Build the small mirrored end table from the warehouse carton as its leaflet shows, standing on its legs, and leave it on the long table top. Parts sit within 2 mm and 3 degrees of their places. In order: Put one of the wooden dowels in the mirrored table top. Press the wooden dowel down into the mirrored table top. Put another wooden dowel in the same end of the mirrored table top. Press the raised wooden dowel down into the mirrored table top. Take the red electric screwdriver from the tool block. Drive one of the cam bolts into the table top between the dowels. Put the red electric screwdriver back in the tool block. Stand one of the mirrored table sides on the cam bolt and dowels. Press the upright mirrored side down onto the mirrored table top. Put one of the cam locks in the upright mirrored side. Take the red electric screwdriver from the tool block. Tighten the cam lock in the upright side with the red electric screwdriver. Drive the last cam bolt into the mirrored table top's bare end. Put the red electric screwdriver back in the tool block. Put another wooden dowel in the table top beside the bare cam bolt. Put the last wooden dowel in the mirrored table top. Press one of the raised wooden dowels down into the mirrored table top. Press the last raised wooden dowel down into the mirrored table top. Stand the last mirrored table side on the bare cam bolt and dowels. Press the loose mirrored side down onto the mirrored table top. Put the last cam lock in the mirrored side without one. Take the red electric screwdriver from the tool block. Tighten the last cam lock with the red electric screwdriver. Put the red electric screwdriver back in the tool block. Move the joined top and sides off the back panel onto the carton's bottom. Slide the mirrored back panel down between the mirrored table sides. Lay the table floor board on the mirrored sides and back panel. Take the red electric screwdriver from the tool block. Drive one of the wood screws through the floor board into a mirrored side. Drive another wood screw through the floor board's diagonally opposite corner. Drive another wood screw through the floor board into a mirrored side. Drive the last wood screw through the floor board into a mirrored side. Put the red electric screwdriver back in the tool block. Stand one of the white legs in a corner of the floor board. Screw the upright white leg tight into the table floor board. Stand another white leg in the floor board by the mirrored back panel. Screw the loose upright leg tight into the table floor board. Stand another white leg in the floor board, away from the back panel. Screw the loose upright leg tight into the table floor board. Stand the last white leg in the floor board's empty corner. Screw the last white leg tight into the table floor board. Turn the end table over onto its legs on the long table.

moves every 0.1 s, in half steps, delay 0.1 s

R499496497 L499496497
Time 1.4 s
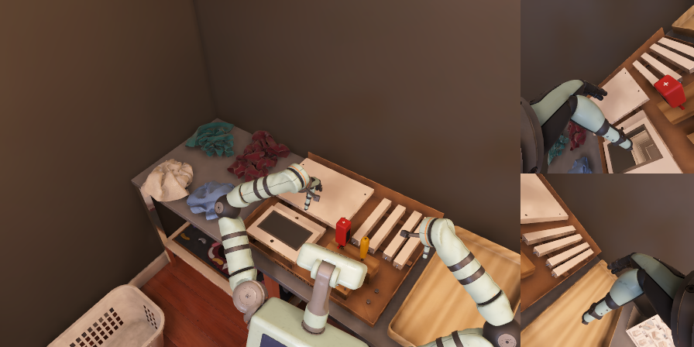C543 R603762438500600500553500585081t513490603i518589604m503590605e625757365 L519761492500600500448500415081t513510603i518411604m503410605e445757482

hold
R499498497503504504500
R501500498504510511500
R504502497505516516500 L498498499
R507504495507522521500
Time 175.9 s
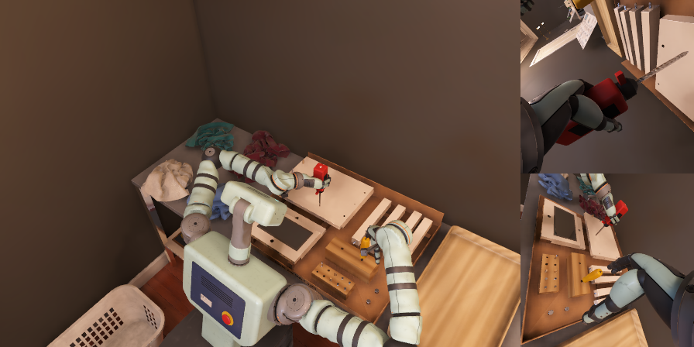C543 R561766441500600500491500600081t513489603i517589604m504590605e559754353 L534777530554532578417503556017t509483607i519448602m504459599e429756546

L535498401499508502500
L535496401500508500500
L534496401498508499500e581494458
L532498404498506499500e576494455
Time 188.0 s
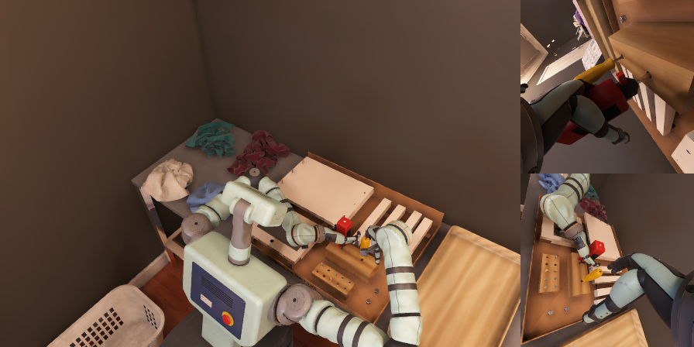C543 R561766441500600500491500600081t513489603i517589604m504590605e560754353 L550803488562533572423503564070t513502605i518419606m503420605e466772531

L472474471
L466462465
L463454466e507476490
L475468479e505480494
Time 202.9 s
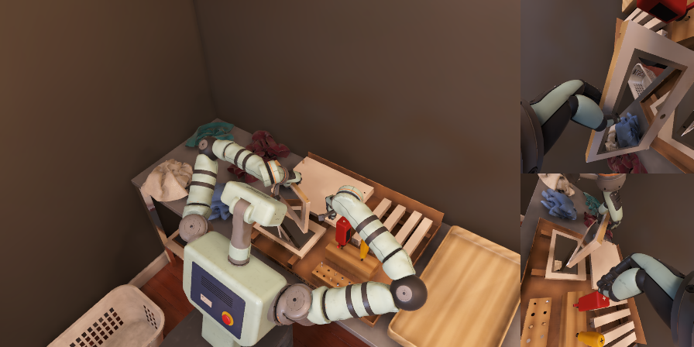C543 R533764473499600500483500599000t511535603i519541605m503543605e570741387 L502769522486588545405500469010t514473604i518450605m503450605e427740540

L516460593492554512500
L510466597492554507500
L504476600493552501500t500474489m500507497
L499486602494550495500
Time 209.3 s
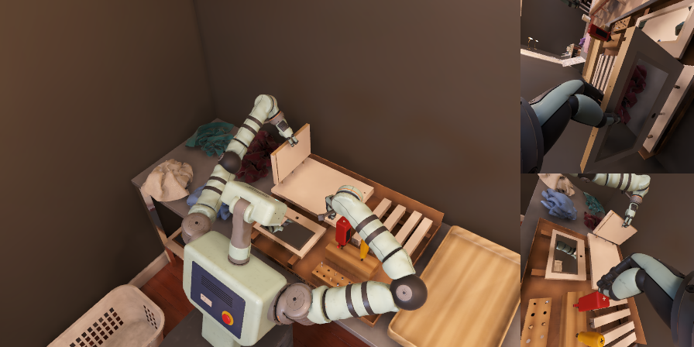C543 R533764473499600500483500599000t511536603i519541605m503543605e570741387 L504778588526594523440497580010t515473606i518448606m502452604e442761544

hold
hold
hold
L493496492
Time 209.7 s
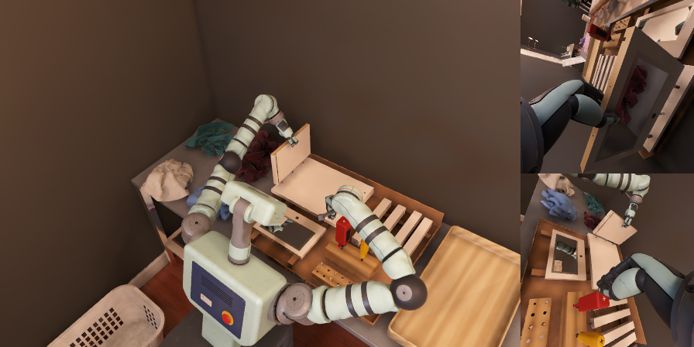C543 R533764473499600500483500599000t511536603i519541605m503543605e570741387 L504778589526594523440497580010t515473606i518448606m502452604e442761544

hold
hold
hold
L497494492
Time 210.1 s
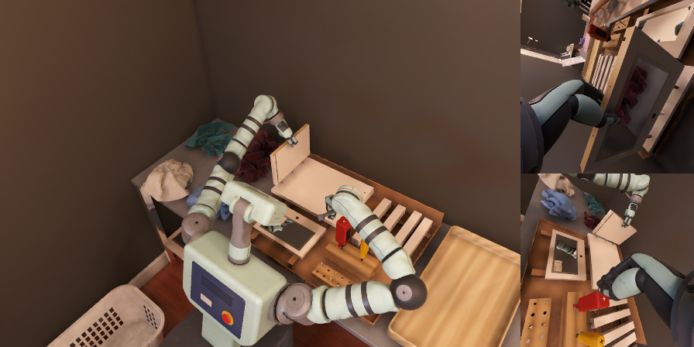C543 R533764473499600500483500599000t511536603i519541605m503543605e570741387 L503778588526594523440497580010t515473606i518448606m502452604e441762544

hold
L494496495
L491496496
hold
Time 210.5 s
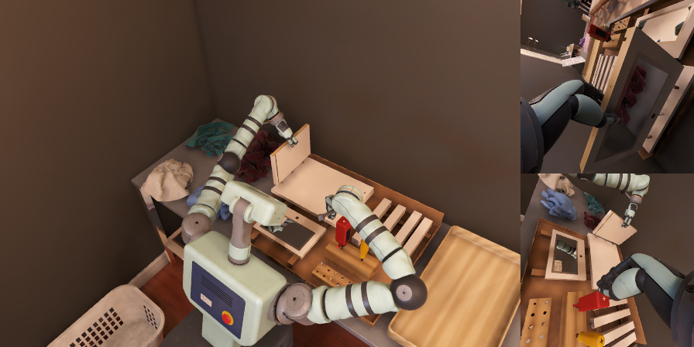C543 R533764473499600500483500599000t511536603i519541605m503543605e570741387 L503778588526594523440497580010t515473606i518448606m502452604e441762544

L494494495
hold
hold
hold
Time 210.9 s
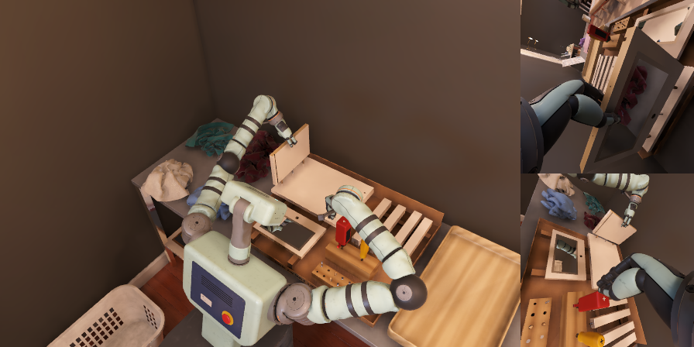C543 R533764473499600500483500599000t511536603i519541605m503543605e570741387 L503778588526594523440497580010t515473606i518448606m502452604e440763545

L500494496499500502500
L503494495500500504500
hold
hold
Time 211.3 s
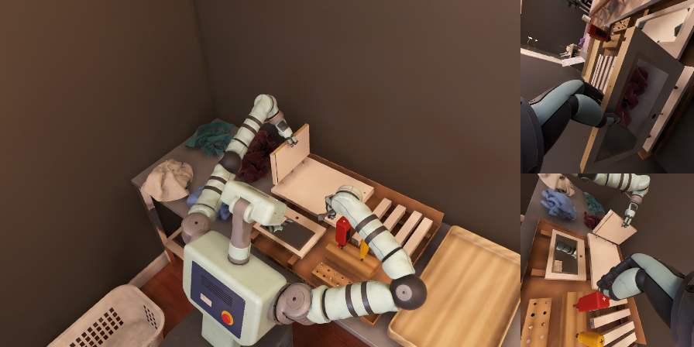C543 R533764473500600500483500599000t511536603i519541605m503543605e570740387 L503778589524594522440497580010t515473606i518448606m502452604e443760543

hold
hold
L495496493
hold
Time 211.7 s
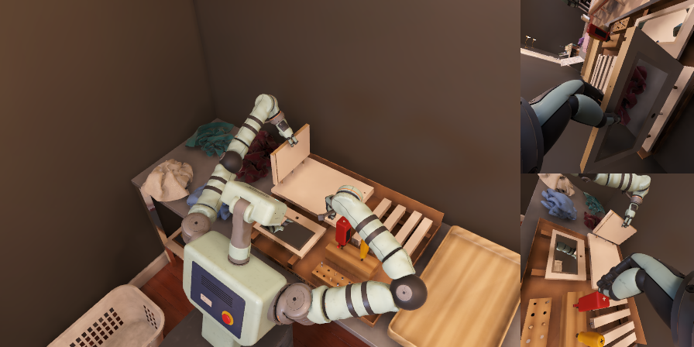C543 R533764473500600500483500599000t511536603i519541605m503543605e570741387 L503778589524594523440496580010t515473606i518448606m502452604e444760543

hold
hold
L495496493
L493496492
L493498492
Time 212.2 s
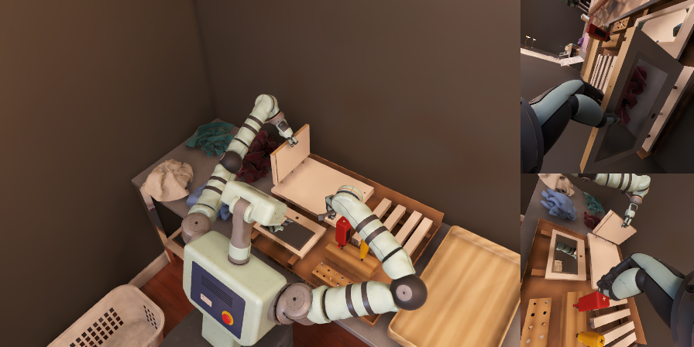C543 R533764473499600500483500599000t511536603i519541605m503543605e570741387 L503778589524594523440496580010t515473606i518448606m502452604e443760543

L495502493
L496504494
L496502494
L496502494
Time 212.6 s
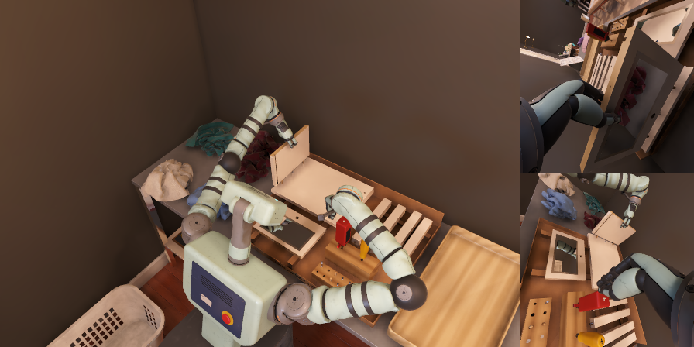C543 R533764473499600500483500599000t511536603i519541605m503543605e570741387 L503780589524594523440496580010t515473606i518448606m502452604e442762544

L496500494
L496498494
hold
hold
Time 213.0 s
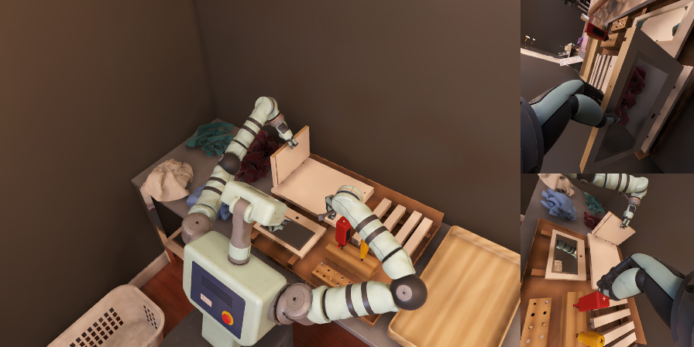C543 R533764473499600500483500599000t511536603i519541605m503543605e570741387 L503781589524594523440496580010t515473606i518448606m502452604e441763544

hold
Ri499498499
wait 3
L495496493
L495500493
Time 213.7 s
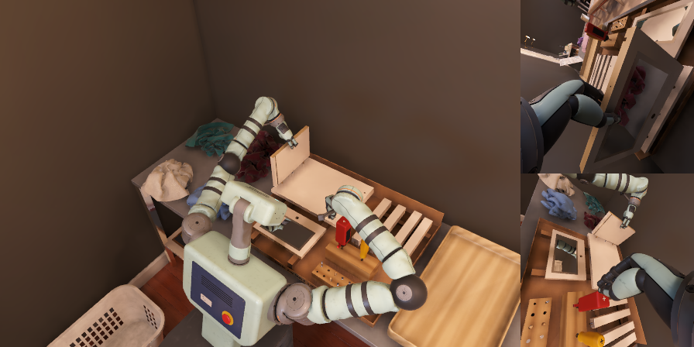C543 R533764473499600500483500599000t511535603i518542605m503543605e570741387 L503781589524594523440496580010t515473606i518448606m502452604e441763544

L496502494
L496502494
L496500494
L496500496
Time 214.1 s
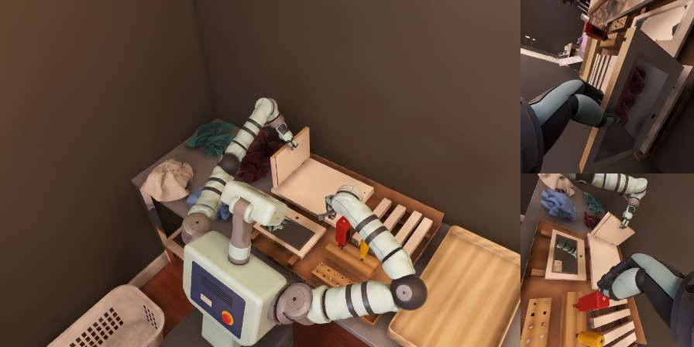C543 R533764473499600500483500599000t511536603i518542605m503543605e570740387 L503782588524594523440496580010t514473606i518448606m502452604e440765545

L496500496
hold
hold
hold
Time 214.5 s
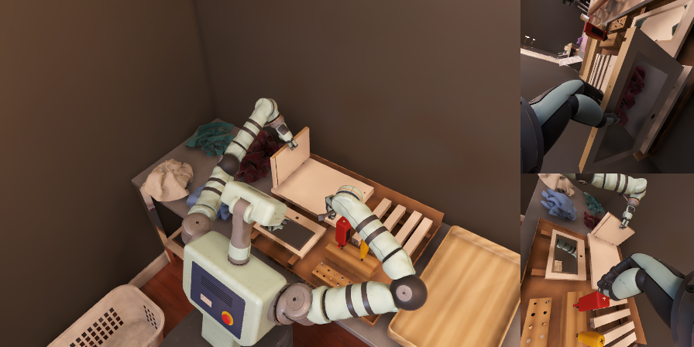C543 R533764473499600500483500599000t511536603i518542605m503543605e570741387 L503782588524594523440496580010t514473606i518448606m502452604e440765545

Ri500498500
hold
hold
hold
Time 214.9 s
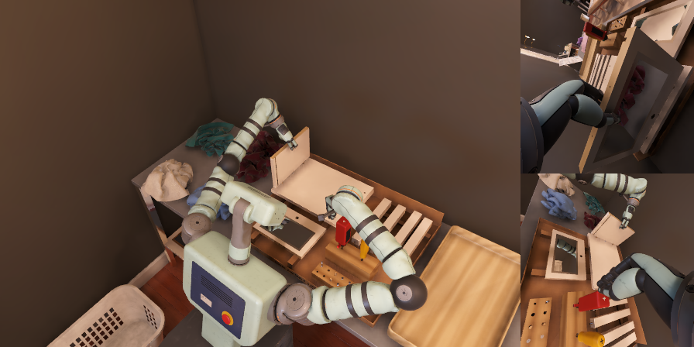C543 R533764473499600500483500599000t511535603i518541605m503543605e570741387 L503782588524594523440496580010t514473606i518448606m502452604e440765545

hold
hold
hold
Rt501502499
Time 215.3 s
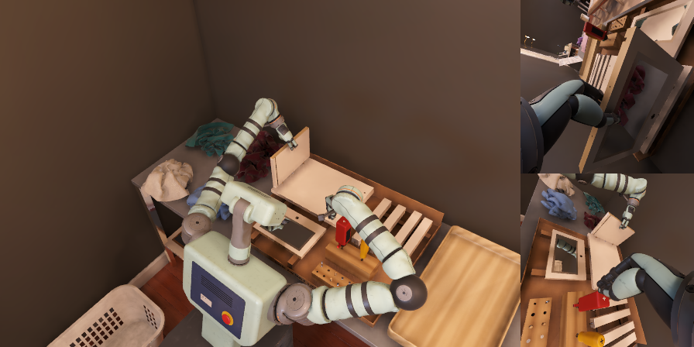C543 R533764473499600500483500599000t511535603i518541605m503543605e570741387 L503782588524594523440496580010t514473606i518448606m502452604e440765545

Ri500499500
hold
hold
hold
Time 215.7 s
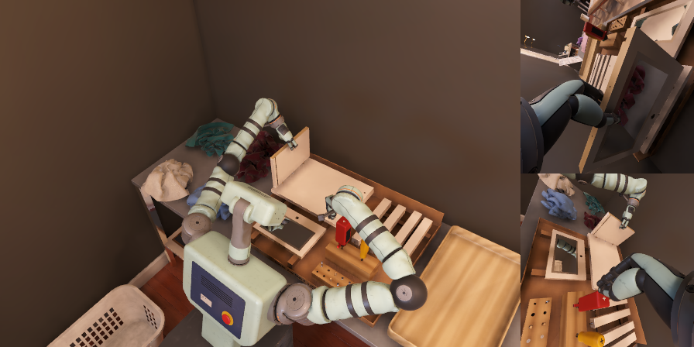C543 R533764473499600500483500599000t511535603i519542605m503543605e570741387 L503782588524594523440496580010t514473606i518448606m502452604e440765545

hold
L497500496
L497502496
L496504496
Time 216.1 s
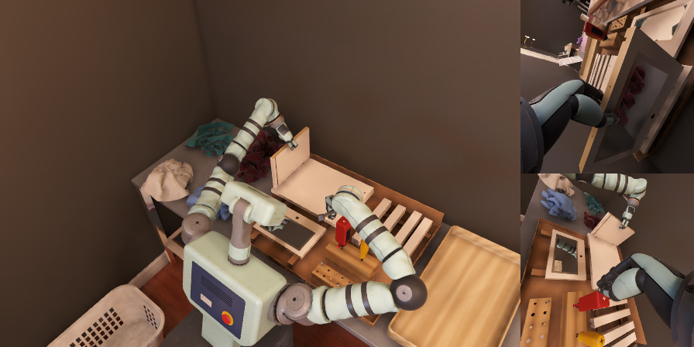C543 R533764473499600500483500599000t511535603i519542605m503543605e570741387 L503782588524594523440496580010t514473606i518448606m502452604e440765545

L496506496
L497504496
hold
hold
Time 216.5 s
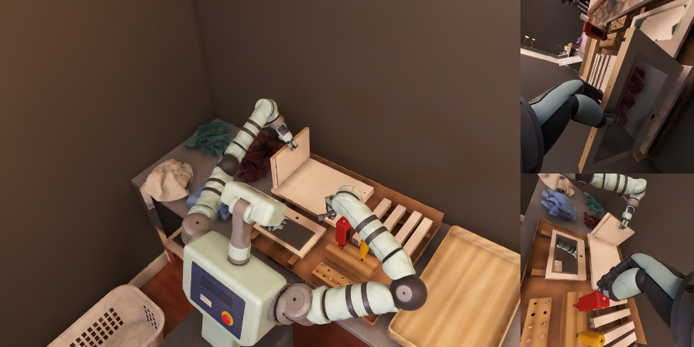C543 R533764473499600500483500599000t511535603i519542605m503543605e570741387 L503783588524594523440496580010t514473606i518448606m502452603e440766545

hold
hold
L496504498t499490498i500502500m501507497
Lt499500500i500501500m500501500
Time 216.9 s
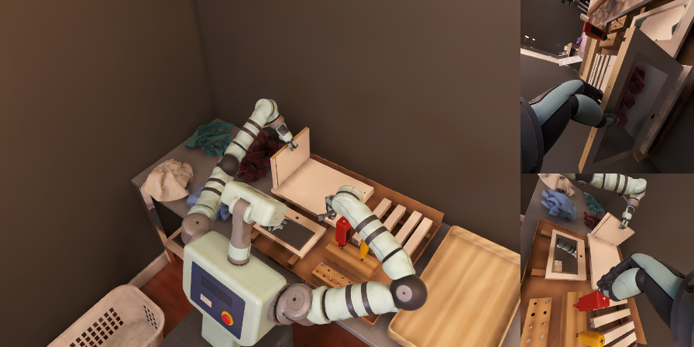C543 R533764473499600500483500599000t511535603i519542605m503543605e570741387 L503783588524594523440496580010t514473606i518448606m502452603e440766545

L497504496t500501500i500499500m500499500
Lt500501500i500498500m500498500
Lt500501500i500497500m500498500
Rt502503500 Lt500502500i500497500m500497500
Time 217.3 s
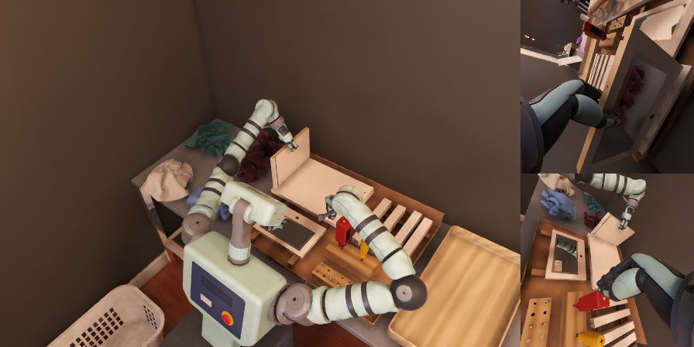C543 R533764473499600500483500599000t511535603i519542605m503543605e570741387 L503784588524594523440496580015t513476606i518446607m502450604e440767545

Ri499498499 Lt500507498i500493499m500490500
Lt500509498i500492499m501487501
Lt500507498i500494499m501490501
Rt501502499 L497498496t499503499m501496501
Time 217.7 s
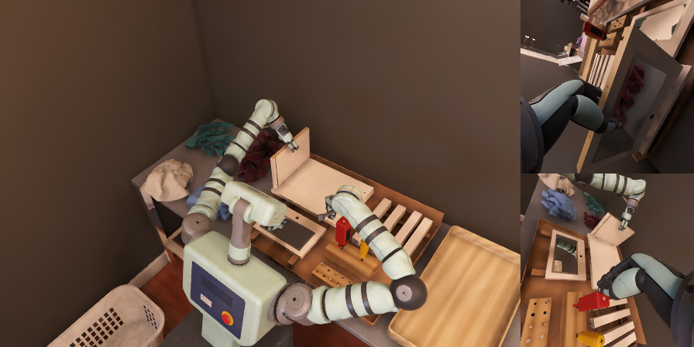C543 R533764473500600500483500599000t512536604i518542605m503543605e570741387 L503784588524594523440496580030t513482605i518439606m502440604e440767545

Ri500497499 Li499500500m501500501
hold
L499498497
L500498500501500498500t500499500
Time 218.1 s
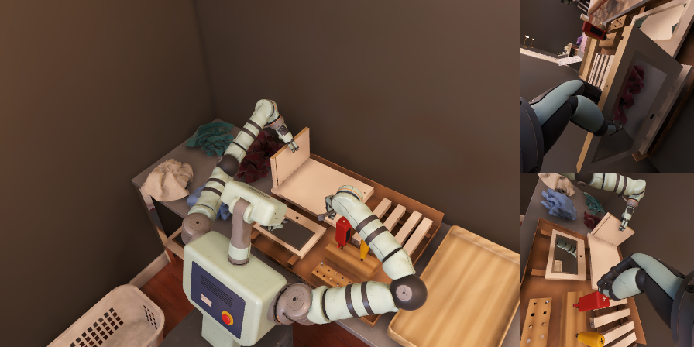C543 R533764473500600500483500599000t511536603i518542605m503543605e570741387 L503784588524594523440496580033t513484604i517438606m504438605e440766545

L504500504503498495500
L510502512505492489500
L515504519506490487500
L516506521507490486500
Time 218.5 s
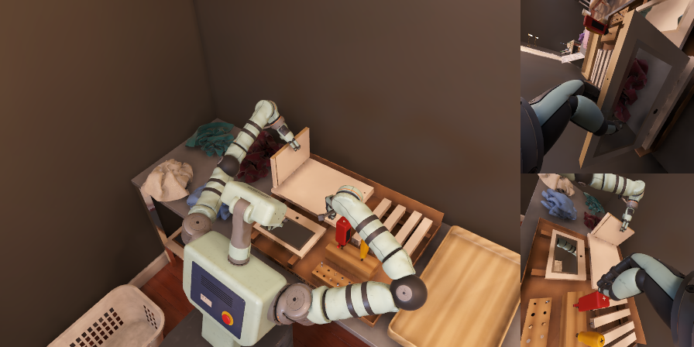C543 R533764473499600500483500599000t511536603i518542605m503543605e570741387 L505784591528592526437497578032t513483604i517438606m504438605e440767545

L519506521508490484500
L519506521508488484500
L519506521507488486500
L518506522507490486500
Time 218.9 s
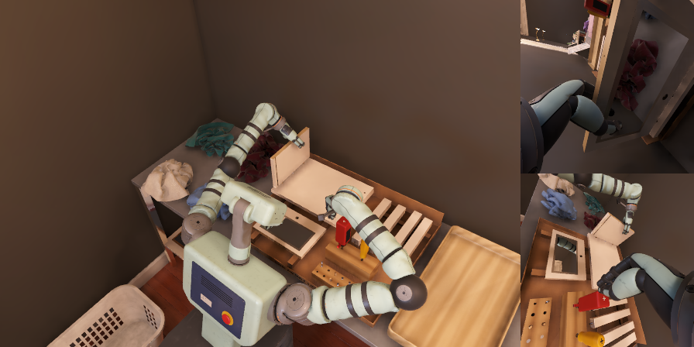C543 R533764473499600500483500599000t511536603i518542605m503543605e570741387 L510786597535587533431501572032t513483604i517438606m504438605e440769546

L515504519507490486500
L513502515506492487500
L506502510504494491500
hold
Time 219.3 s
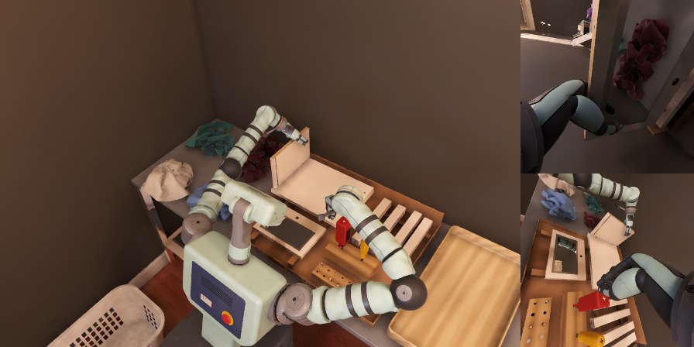C543 R533764473500600500483500599000t511536603i518542605m503543605e570741387 L514787602541582539426504568032t513483604i517438606m504438605e441771545

hold
hold
hold
Ri500498499
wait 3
Ri499498500 L498496495
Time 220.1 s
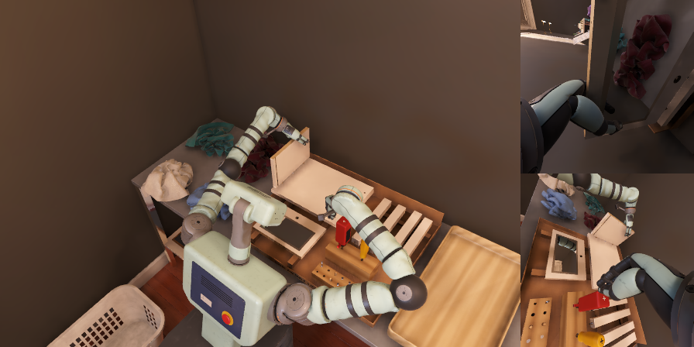C543 R533764473499600500483500599000t511536603i519542605m503543605e570741387 L514788602541582540426505567032t513483604i517438606m504438605e441772546

L500496496
hold
hold
hold
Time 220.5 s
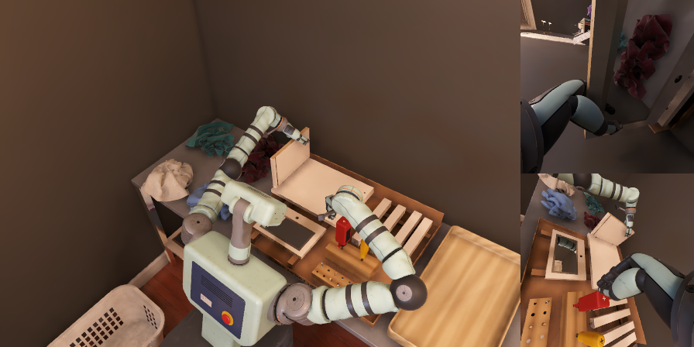C543 R533764473499600500483500599000t511536603i518542605m503543605e570741387 L515788603541582540426505567032t513483604i517438606m504438605e441771545

Re505508507
Re513522518
Re517530524
Re516530526
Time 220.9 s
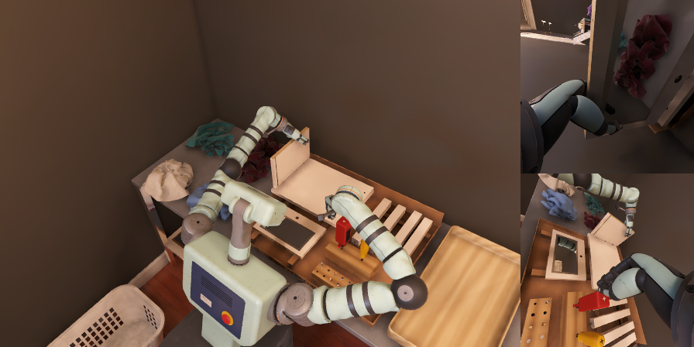C543 R533764473500600500483500599000t511536603i518542605m503543605e571742388 L515787603541582540426505567032t513483604i517438606m504438605e441771545

Re517534529
R496494507504502500500t501499500i500501500m500502500
R492492521511508501500t501491501i501509501m500510501
R484488541521516504500t501482501i501520502m500517501e505508529
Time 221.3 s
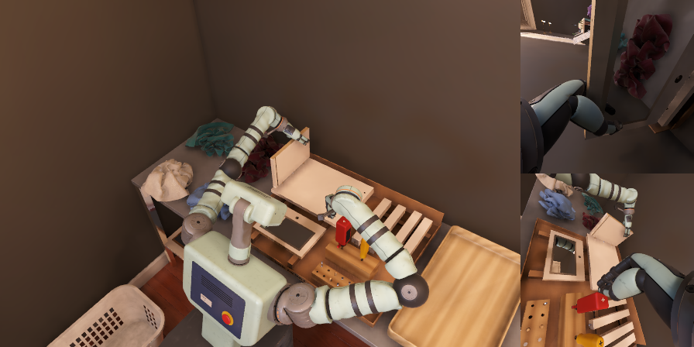C543 R533764475499600503485497599000t511535603i518543606m503544605e574748393 L515788603541582540426505567032t513483604i517438606m504438605e441771545

R478484563530520506500t501481500i500519500m500517500 L496498496
R474482579539522506500t500487500i499513499
R468480587544520506500
R463478589547514503500t500498500m500502500
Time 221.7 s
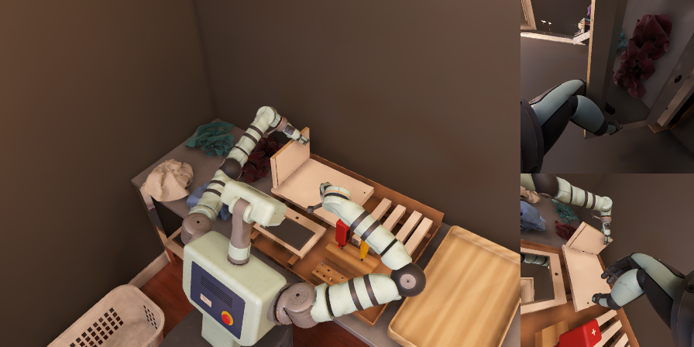C543 R528760490497596526500474596032t512517604i518562606m503562605e575749401 L515788603541582540426505567032t513483604i517438606m504438605e441771545

R461478588548508502500
R456482585546500498500
R453484586544494493500
R448488586541486489500
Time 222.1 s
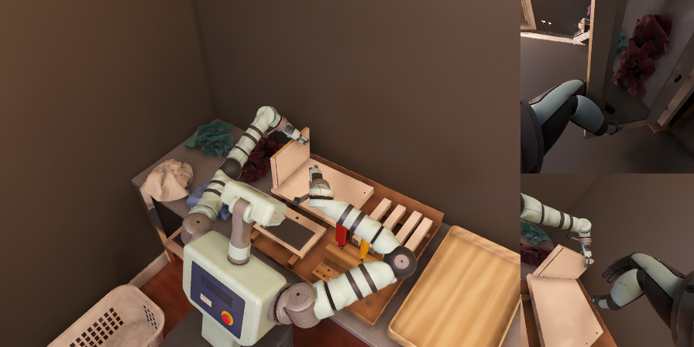C543 R519756511498583556503444583035t512516604i518563606m503563605e574753418 L515788603541582540426505567032t513483604i517438606m504438605e441771545

R445494584536478486500
R443500583529472483500
R441506582522466478500
R442514581514464471500
